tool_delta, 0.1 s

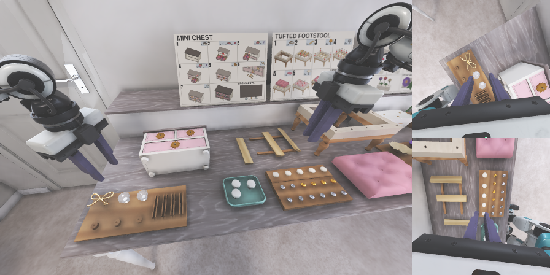R 321 276 317, 0 100 1, -1 1 -100, 17. L -295 338 238, 0 100 1, 22 -1 98, 46. Base. Head 0 42. Camera 489, 0 67 74, 100 0 0

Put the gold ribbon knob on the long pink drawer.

R500500501500500500500 L525467525501500480500
